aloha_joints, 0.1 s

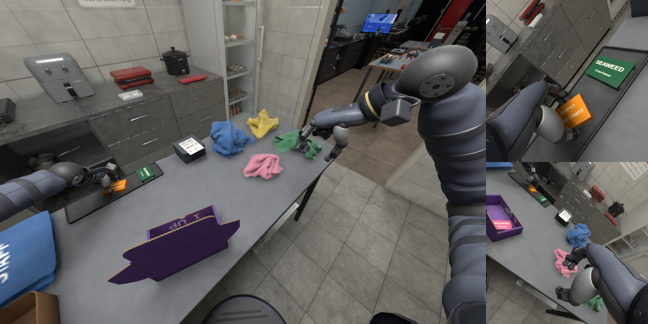R joints 62 54 -24 124 89 -99 14, 431 -214 1146, 0 0 -100, 71 71 0, 41, tips 15 19 124, 23 75 125, 6 75 125, -10 41 66, -21 39 59. L joints 72 71 -92 82 60 -41 45, 586 509 863, 0 1 -100, -95 -30 0, 50, tips 15 -15 124, 24 -80 125, 6 -80 125, -10 -42 57, -22 -42 51. Torso joints 700. Base. Camera 131 -6 1415, 72 -5 -70, -7 -100 0
[1.259, 1.235, -1.600, 1.424, 1.039, -0.707, 0.786, 0.52, 0.015, -0.015, 0.124, 0.024, -0.080, 0.125, 0.006, -0.080, 0.125, -0.010, -0.042, 0.057, -0.022, -0.042, 0.051, 1.078, 0.940, -0.411, 2.156, 1.553, -1.727, 0.239, 0.43, 0.015, 0.019, 0.124, 0.023, 0.075, 0.125, 0.006, 0.075, 0.125, -0.010, 0.041, 0.066, -0.021, 0.039, 0.059, 0.700, 0.000, 0.000, 0.000]

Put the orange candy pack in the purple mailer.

[1.269, 1.242, -1.594, 1.434, 1.048, -0.723, 0.775, 0.37, 0.016, -0.025, 0.123, 0.023, -0.074, 0.125, 0.006, -0.074, 0.124, -0.010, -0.042, 0.056, -0.022, -0.042, 0.051, 1.079, 0.939, -0.412, 2.155, 1.553, -1.727, 0.239, 0.43, 0.015, 0.020, 0.124, 0.023, 0.076, 0.125, 0.006, 0.075, 0.125, -0.010, 0.041, 0.066, -0.021, 0.039, 0.059, 0.700, 0.000, 0.000, 0.000]
